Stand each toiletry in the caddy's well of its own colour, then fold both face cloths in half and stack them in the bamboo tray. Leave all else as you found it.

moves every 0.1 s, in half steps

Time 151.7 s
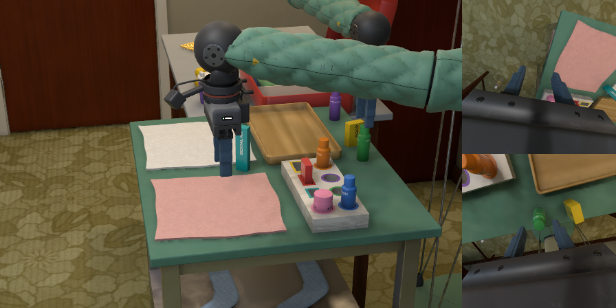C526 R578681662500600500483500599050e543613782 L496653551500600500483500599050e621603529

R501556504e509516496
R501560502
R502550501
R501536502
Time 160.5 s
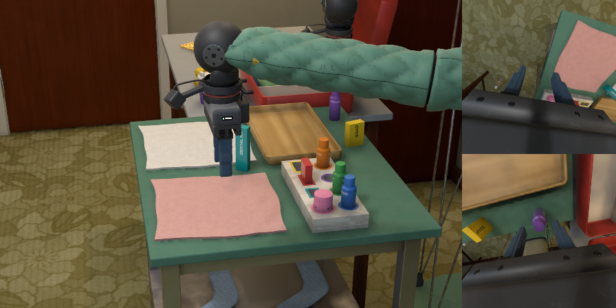C526 R569682724500600500483500599050e566591844 L496653551500600500483500599050e621603529

R499554504
R501560502
R502552501e498522485
R502536501e495512488
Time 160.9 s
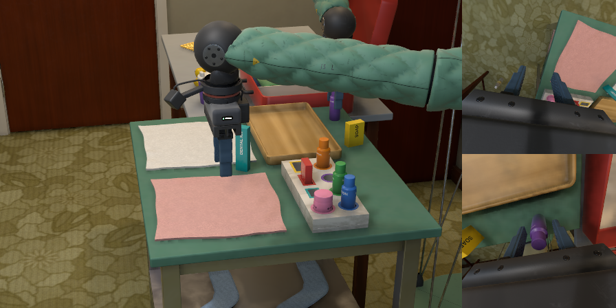C526 R568694724500600500483500599050e567596842 L496653551500600500483500599050e621603529

R502518501
hold
hold
R501498502500500500474
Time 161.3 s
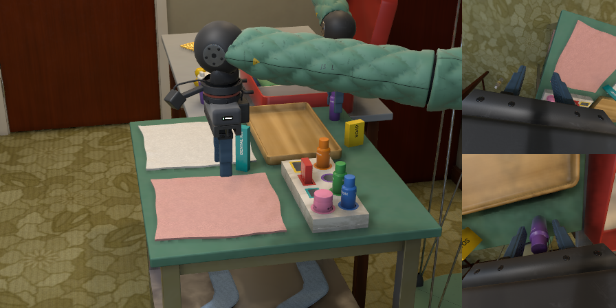C526 R569696724500600500483500599050e567597842 L496653551500600500483500599050e621603529

R501498502
hold
hold
hold
R501498502500500500494
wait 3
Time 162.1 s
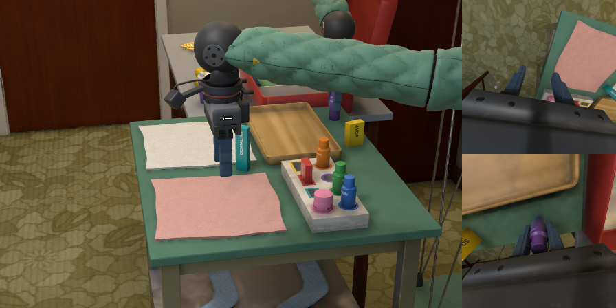C526 R568696724500600500483500599029e567597842 L496653551500600500483500599050e621603529

R501476496
R499454487
R498440464
R495438438e452498449
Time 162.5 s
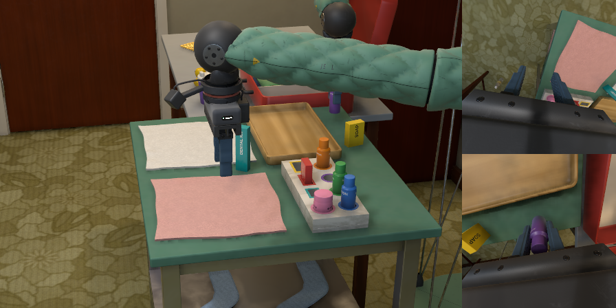C526 R568688720500600500483500599029e564596840 L496653551500600500483500599050e621603529

R489446414e440510425
R485460400e437518407
R485470398e442522403
R486470396e447520400
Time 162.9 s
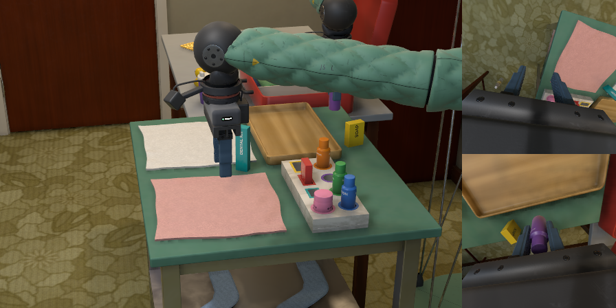C526 R565679700500600501483499599029e552599822 L496654551500600500483500599050e621603529

R488472397e452518397
R488472397498500501500e455514396
R487474399e459510395
R486472394
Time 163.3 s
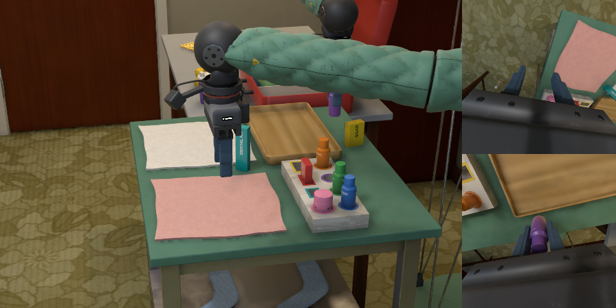C526 R561674677500600500483500599029e542602800 L496653551500600500483500599050e621603529

R486472396
R486472396
R486472396e475498391
R486470394e478494388
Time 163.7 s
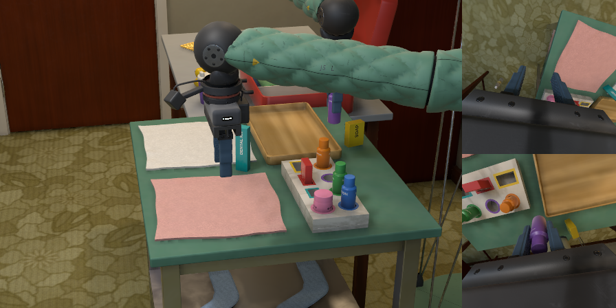C526 R558668653500600500483500599029e536603777 L496653551500600500483500599050e621603529

R486474396e485496392
R487482399e491498393
R487508405
R488538418
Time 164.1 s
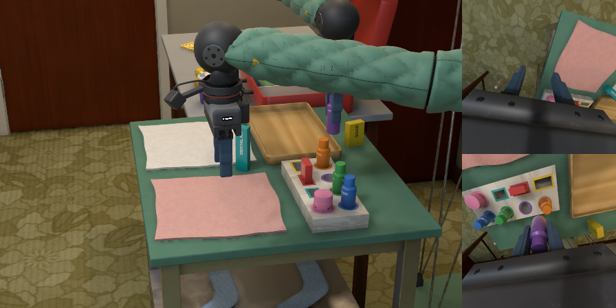C526 R555666630500600500483500599029e534603755 L496653551500600500483500599050e621603529

R492564448
R498576477
R501572496e519530483
R501548502e512518489
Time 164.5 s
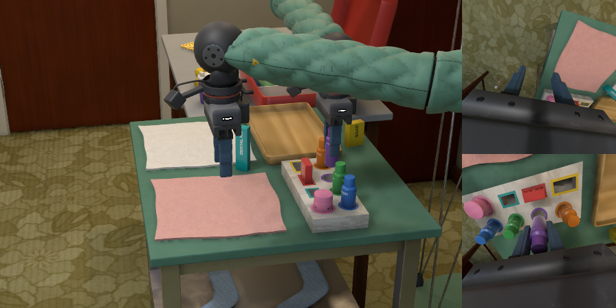C526 R553681622500600500483500599029e538610747 L496653551500600500483500599050e621603529

R501524504
hold
hold
hold
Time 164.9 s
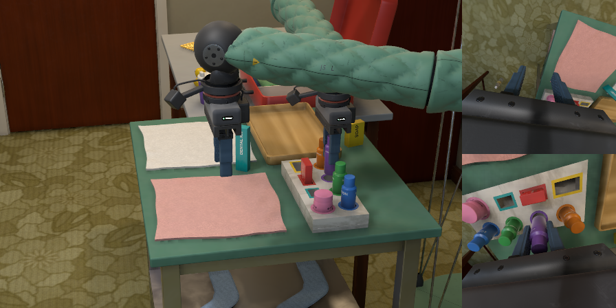C526 R553685623500600500483500599029e539611747 L496653551500600500483500599050e621603529

R501506502
R501514502
R503518503
R501518502
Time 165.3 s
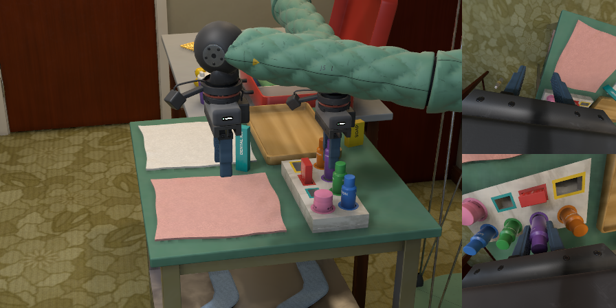C526 R553688623500600500483500599029e540613747 L496653551500600500483500599050e621603529

R502518501
R502520501
R503518503
R501512502
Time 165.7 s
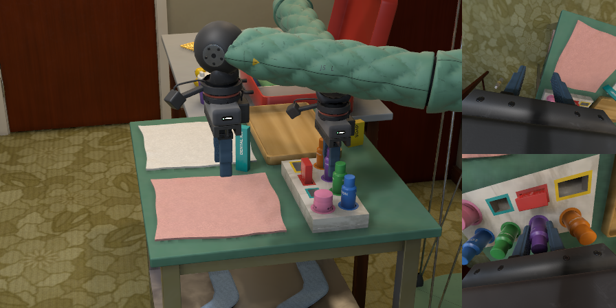C526 R554692623500600500483500599029e541615747 L496653551500600500483500599050e621603529

hold
R501498502
hold
hold
R501496502500500500514
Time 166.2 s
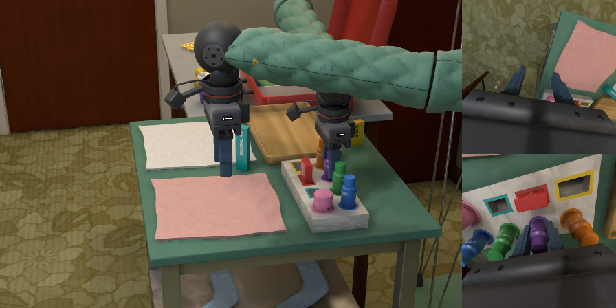C526 R553693623500600500483500599029e542615747 L496653551500600500483500599050e621603529

R501496502500500500511
hold
hold
R501494502
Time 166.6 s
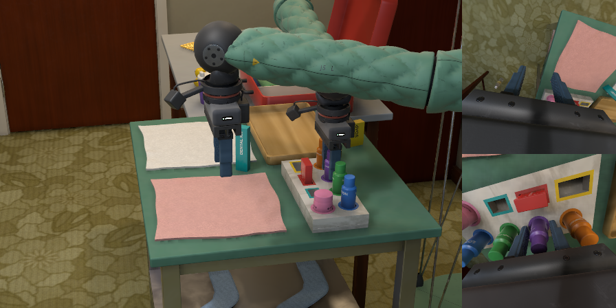C526 R553693623500600500483500599040e542615747 L496653551500600500483500599050e621603529

R501478502e493488490
R501458502
R502434501
R505422505500498500500
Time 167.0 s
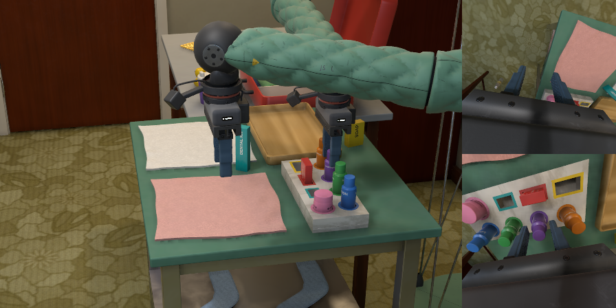C526 R553683623500600500483500599040e539612747 L496653551500600500483500599050e621603529

R512430530500496500500
R522454556500494500500e486478542
R530484579500490500500e493488562
R533506588500488500500e501498569
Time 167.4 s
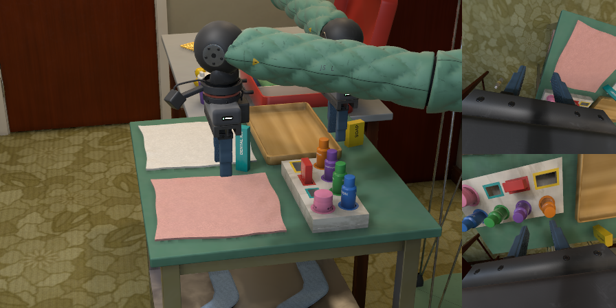C526 R558676635500600499477501597040e536607757 L496653551500600500483500599050e621603529

R535518595502488499500e506504574
R536518593502488499500e508502575
R537516591500488500500e510500576
R537518596500488500500e513498580
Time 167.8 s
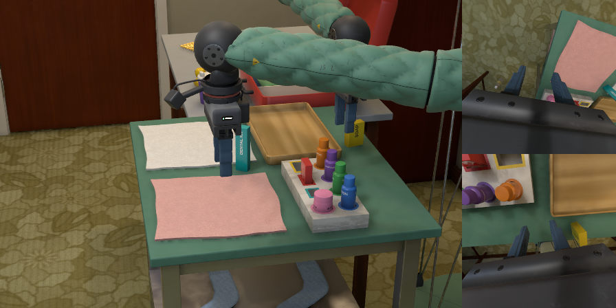C526 R566680656500600500468500595040e538607775 L496653551500600500483500599050e621603529

R536518593500490500500e515496579
R536516593500490500500e516494575
R535516589501490498500
R532514580501492498500
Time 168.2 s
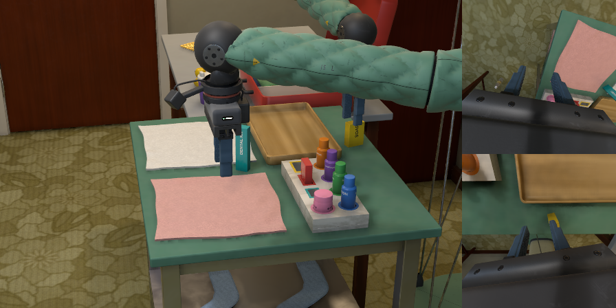C526 R573684675500600499461501592040e542606793 L496653551500600500483500599050e621603529

R522510560
R516508546502498501500
R510502524
hold
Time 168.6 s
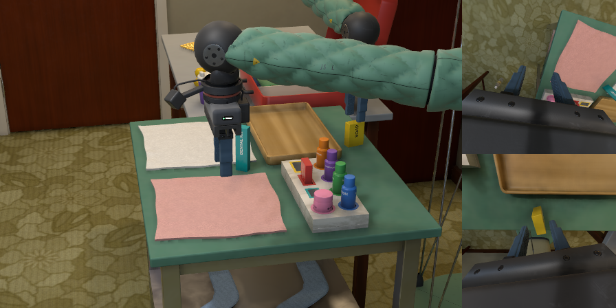C526 R576685683500600500460500592040e545606802 L496653551500600500483500599050e621603529

hold
hold
R501522502e501504496
R501546504e506512493
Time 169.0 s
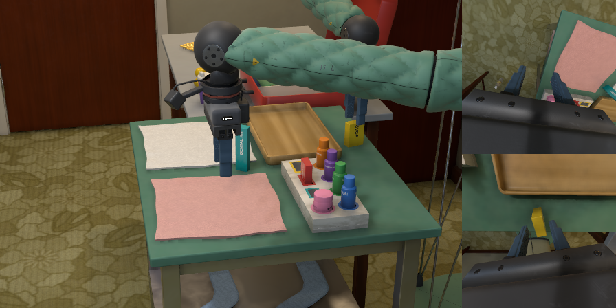C526 R575689683500600500460500592040e546606802 L496653551500600500483500599050e621603529

R503550505
R501542502
R499522502
R501506502
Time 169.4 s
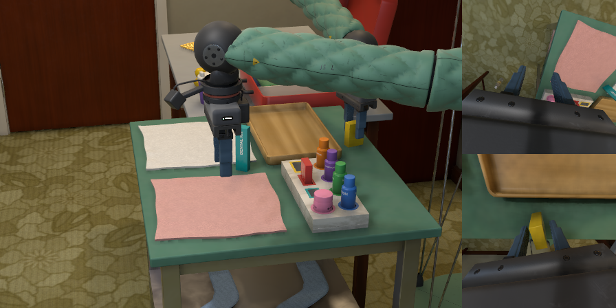C526 R575697683500600500460500592040e548610801 L496653551500600500483500599050e621603529

hold
R504498501500498500474
hold
R501498502
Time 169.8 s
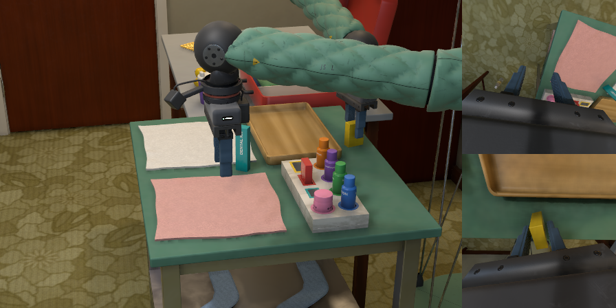C526 R576697683500600500459500591021e548610801 L496653551500600500483500599050e621603529

hold
hold
hold
R501498502500500500493
R501498502500500500504
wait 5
R502476501500496500500
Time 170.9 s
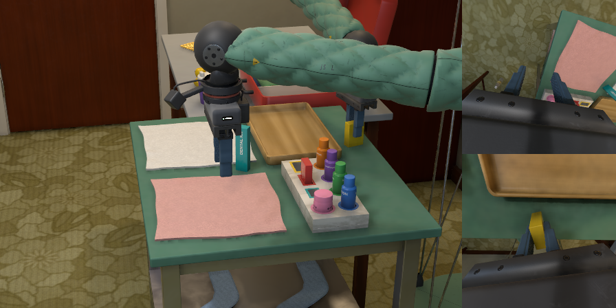C526 R576696683500600501459500591019e548610801 L496653551500600500483500599050e621603529

R499454498500490500500
R492434492498482499500e468458487
R484424483500474500500
R477428471500468500500
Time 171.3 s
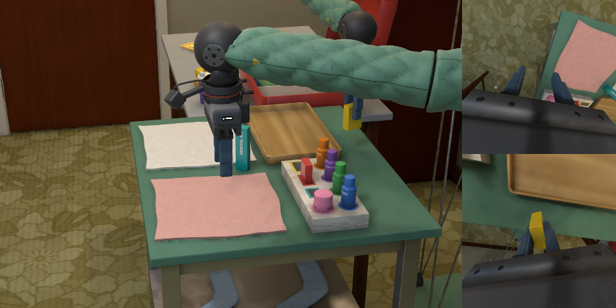C526 R573682680500600500445500584019e542602799 L496653551500600500483500599050e621604529

R469438462500464500500
R464452457500464500500
R463466454500464500500
R462474452500464500500e469462448
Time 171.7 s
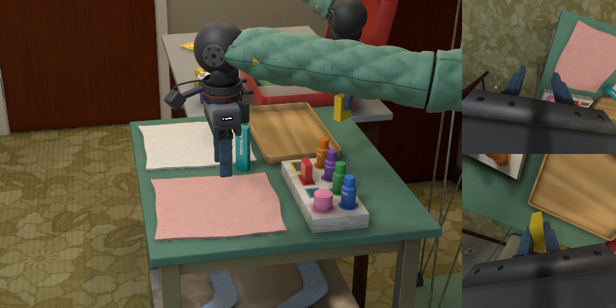C526 R565673670500600500424500565019e535593790 L496653551500600500483500599050e621603529

R463478456500466500500e473464449
R461478456499464502500e475466449
R463482456499464502500e478472452
R463480454500464500500e481472451
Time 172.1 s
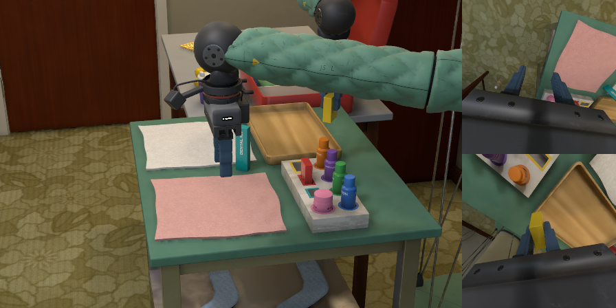C526 R556670660500600500410500543019e529586780 L496653551500600500483500599050e621603529

R461480454498464499500e483472450
R459480453498464499500
R461482454500466500500
R460484451499466502500
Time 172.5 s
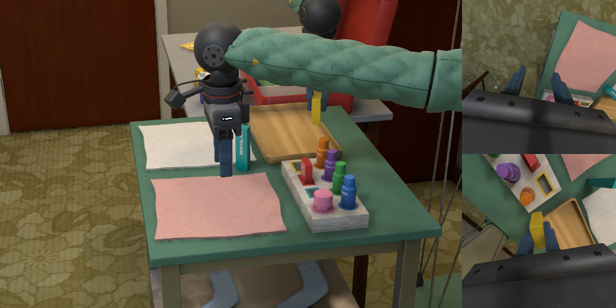C526 R547666649500600500402500518019e526580770 L496653551500600500483500599050e621603529

R458494449499464502500
R458518451500464500500
R463542456500466500500
R477564473498472501500
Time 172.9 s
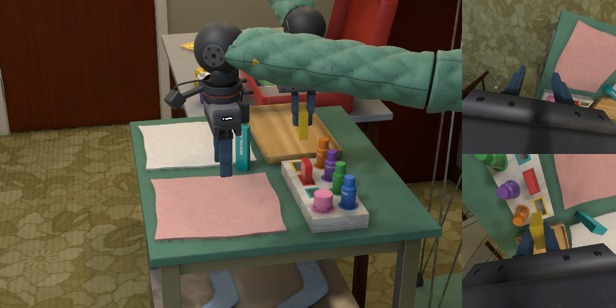C526 R538672638500600501400500491019e525579759 L496653551500600500483500599050e621603529

R489574488498478501500e510534465
R499564498499486502500
R499542502
R503522503
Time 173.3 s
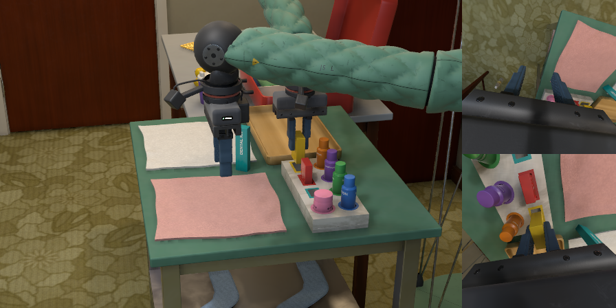C526 R537685637500600500401500483019e526584755 L496653551500600500483500599050e621603529

hold
hold
R501498502
R501500502
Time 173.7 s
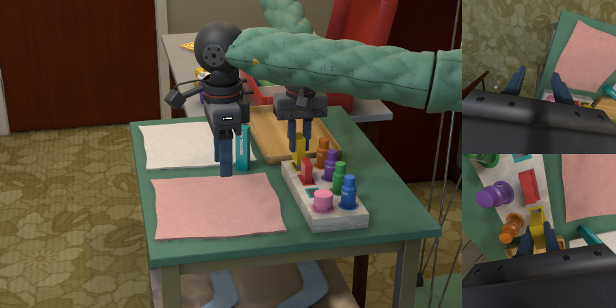C526 R537685637500600500401500483019e527585755 L496653551500600500483500599050e621603529

R504506501
R506514502
R503518503
R501518502
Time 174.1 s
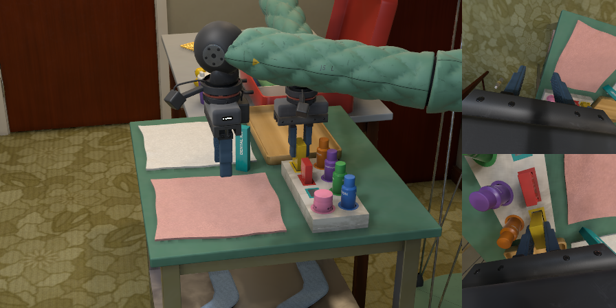C526 R538689637500600500401500483019e527587755 L496653551500600500483500599050e621603529

R501518502
R504520501
R504516501
R501510502
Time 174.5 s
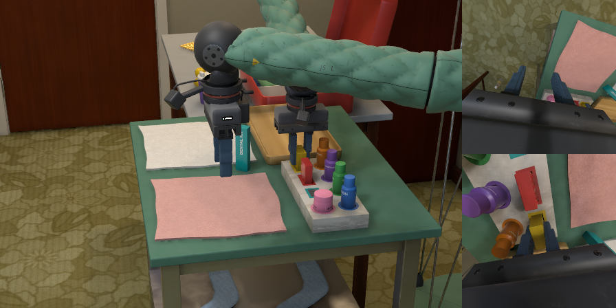C526 R538693637500600500401500483019e528590754 L496653551500600500483500599050e621603529

R499504502
R501500502
hold
hold
R501498502500500500514
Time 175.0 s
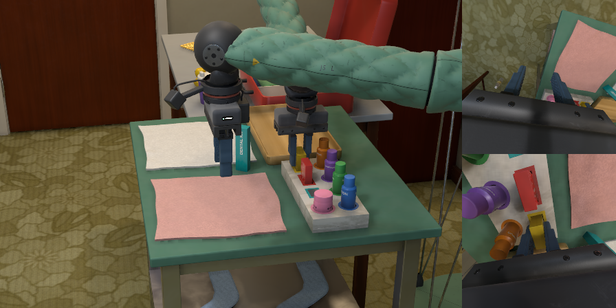C526 R538694637500600500401500483019e529591754 L496653551500600500483500599050e621603529

R501498502500500500511
hold
hold
R501494502
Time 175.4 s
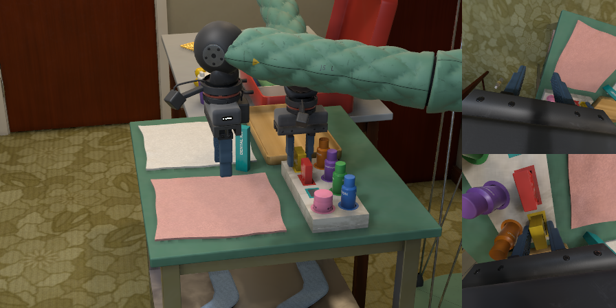C526 R538694637500600500401500483030e529591754 L496653551500600500483500599050e621603529

R501476502
R501456502500502500500e493480496
R499434502500508500500e489468501
R496422505500514500505e488466505
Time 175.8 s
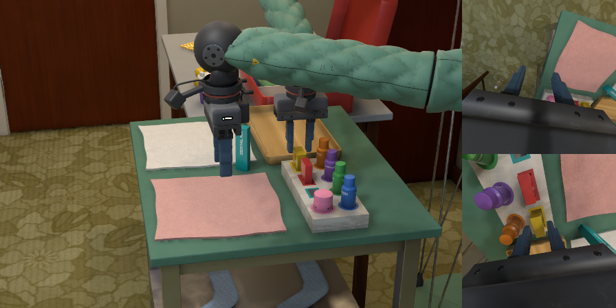C526 R537684637500600500401500487030e527586755 L496653551500600500483500599050e621603529

R478426512500522500500e489470516
R457438519500530500510
R443458525501534498500
R436476530498536499508
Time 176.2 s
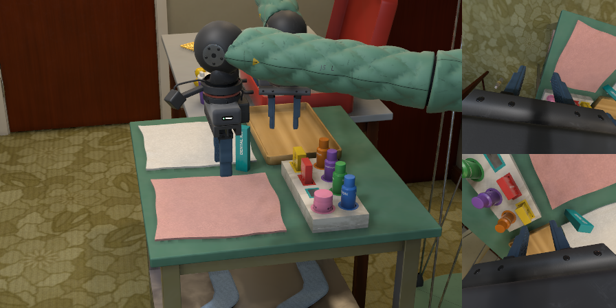C526 R527672641500600500400500510048e525580761 L496653551500600500483500599050e621603529

R435488532500534500500
R434488529500532500500e501498513
R432490528500530500500e499494510
R434494529500528500500
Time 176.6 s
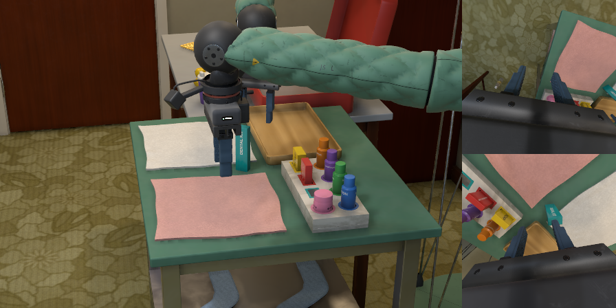C526 R512671647500600500406500533048e525578767 L496653551500600500483500599050e621603529

R450506523500520500500
R468514516499512502505
R487512509499506502500
hold
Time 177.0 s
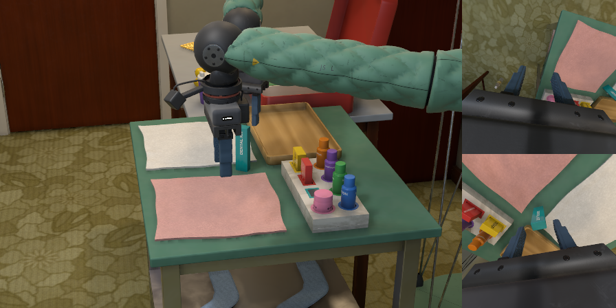C526 R506674650500600500409500541053e526580769 L496653551500600500483500599050e621603529

R501496502500500500497
hold
hold
hold
hold
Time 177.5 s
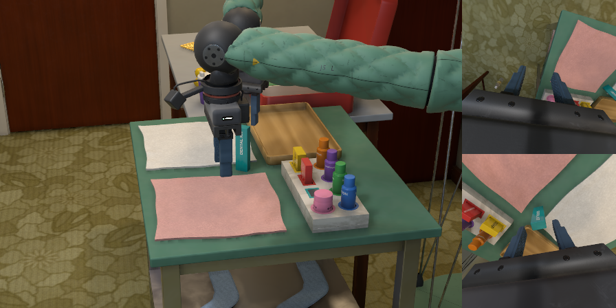C526 R506673650500600500409500541050e526580770 L496653551500600500483500599050e621603529

R503520503
R503544503
R503560503
R503562503e511538474
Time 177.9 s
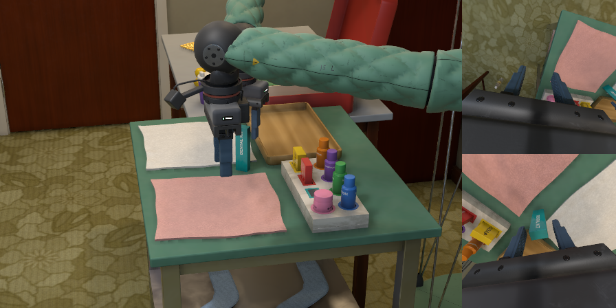C526 R506684650501600500409500541050e527585768 L496653551500600500483500599050e621603529

R503554503e509532476
R504540501e508526477
R504520501
R501502502
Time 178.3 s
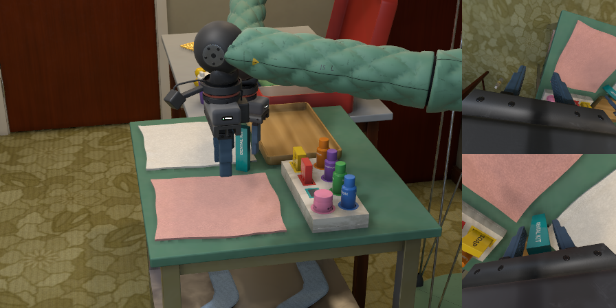C526 R506691650500600500409500541050e528589766 L496653551500600500483500599050e621603529

hold
R501496502500500500474
hold
hold
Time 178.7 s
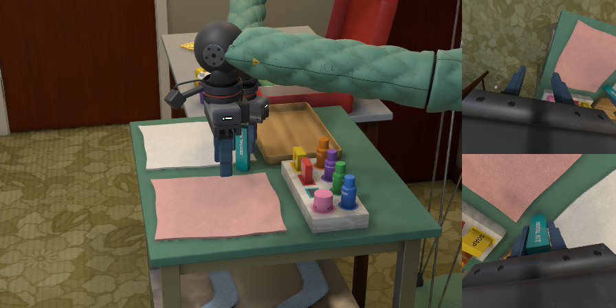C526 R506691650500600500409500541029e528589766 L496653551500600500483500599050e621603529

hold
hold
hold
R504476499499506502493
R510454493499512502504
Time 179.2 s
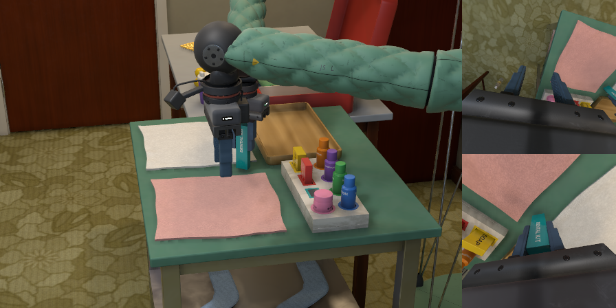C526 R507688649500600500410500544029e528588766 L496653551500600500483500599050e621603529

R524438475500518500500
R539436459500526500500
R549442445500532500500e495496451
R554456442500536500500e497502443
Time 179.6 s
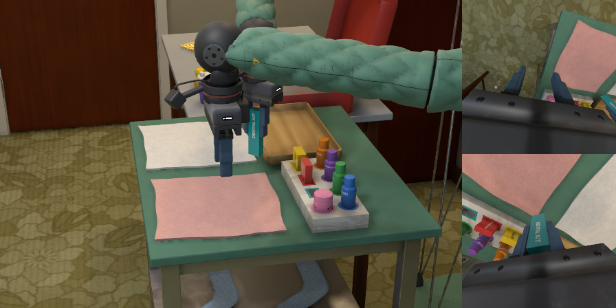C526 R515676640499600500421500561029e527585762 L496653551500600500483500599050e621603529

R555464439500536500500e501508438
R552470442500536500500e504514441
R549472443498536499500e506516441
R551472444498536499500e509516440
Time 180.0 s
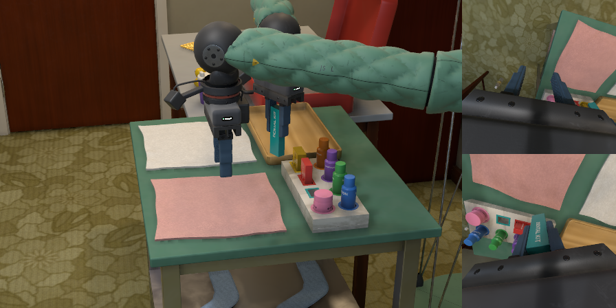C526 R526670626500600500441500581029e527586752 L496653551500600500483500599050e621603529

R551472444500536500500e510514436
R554474440500536500500
R557486437500536500500
R558502435500536500500
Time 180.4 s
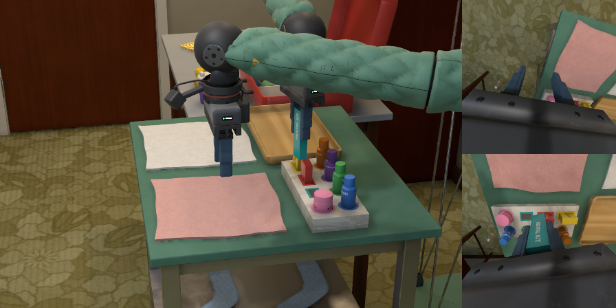C526 R537667613500600500465500594029e529590739 L496653551500600500483500599050e621603529

R546534447500532500500
R531560465498526499500e530548452
R516560486498518501500e523538471
R506542500498510501500e517528484
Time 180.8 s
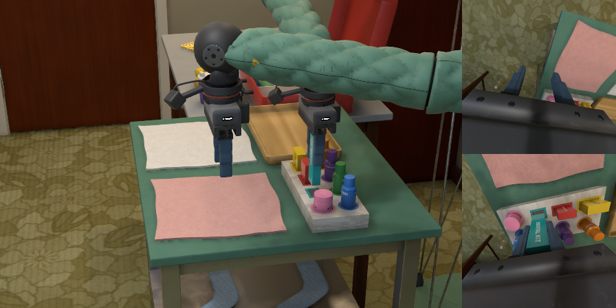C526 R543678606500600500482500598029e534598730 L496653551500600500483500599050e621603529

R503520503e512518489
R503506503500502500500e506506485
Re504502487
hold
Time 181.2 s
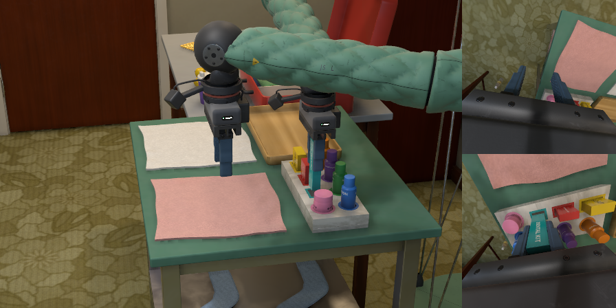C526 R543680606500600500483500599029e535599730 L496653551500600500483500599050e621603529

hold
hold
R501504502
R501514502
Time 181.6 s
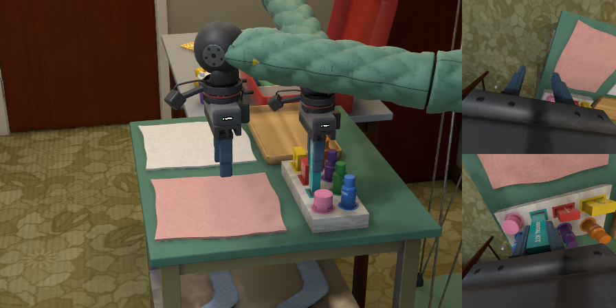C526 R543681606500600500483500599029e535600730 L496653551500600500483500599050e621603529

R501518502
R501516502
R501518502
R501518502
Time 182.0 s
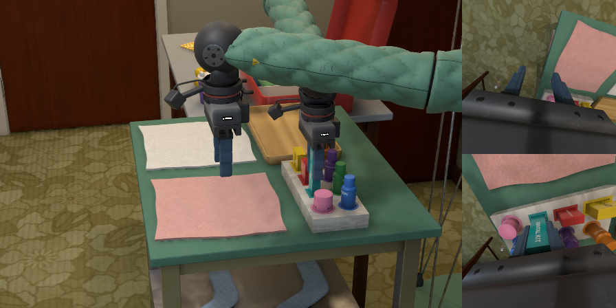C526 R543686606500600500483500599029e537602729 L496653551500600500483500599050e621603529

R501516502
R501512502
hold
hold
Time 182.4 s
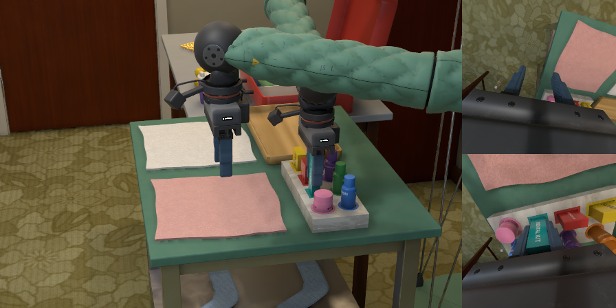C526 R543689606500600500483500599029e538604729 L496653551500600500483500599050e621603529

hold
hold
R502496501500500500515
R502496501500500500511
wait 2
